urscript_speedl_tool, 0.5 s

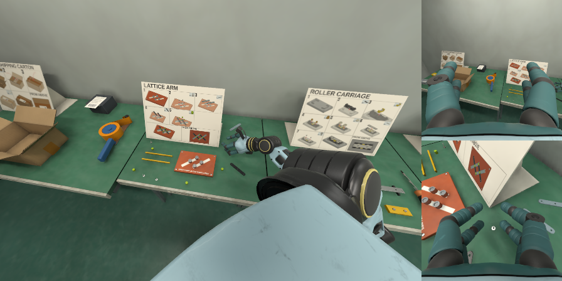R 87 560 430, -61 62 49, 63 0 78, 28, tips 19 -22 131, 19 22 131, -19 22 131, -19 -22 131. L -496 88 -54, -9 7 99, 100 1 9, 112, tips 19 66 131, 19 -66 131, -19 -66 131, -19 66 131. Base. Head -38 51. Camera 628, 0 78 63, 100 0 0

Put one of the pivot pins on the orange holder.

speedl(in_tool([-0.031, 0.007, 0.025, 0.00, 0.00, 0.00]), a=5) # right
rq_move(215) # right
set_thumb([0.000, 0.012, 0.001]) # right
set_index([0.000, -0.015, 0.000]) # right
set_middle([0.000, -0.015, 0.000]) # right
set_ring([0.000, 0.015, 0.000]) # right
speedl(in_tool([0.000, 0.000, 0.000, 0.00, 0.00, 0.00]), a=5) # left
rq_move(0) # left
set_thumb([0.000, 0.000, 0.000]) # left
set_index([0.000, 0.000, 0.000]) # left
set_middle([0.000, 0.000, 0.000]) # left
set_ring([0.000, 0.000, 0.000]) # left
set_base([0.000, 0.000, 0.000])
set_head([0.00, 0.00])
